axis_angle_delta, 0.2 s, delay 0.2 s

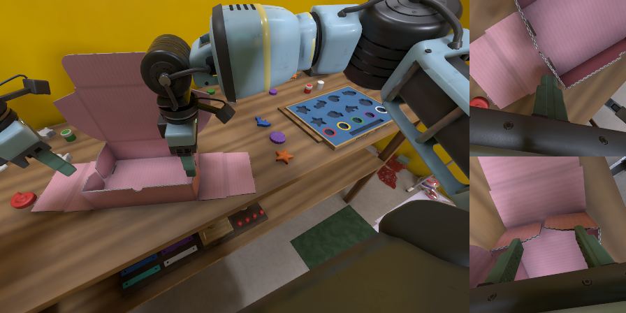R 525 -61 77, 1 0 -100, -95 32 -1, 72. L 573 181 105, 1 -21 -98, -87 -48 10, 0. Base. Head -24 48. Camera 215 -32 408, 61 -27 -74, -41 -91 0

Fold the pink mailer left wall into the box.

right position: 0.2 -0.1 -0.8; rotation: -0.33 0.68 -0.66 0.3; gripper: 7.2
left position: 5.3 7.7 -0.8; rotation: 0.26 0.11 0.96 31.3
base: 0.0 0.0 0.0
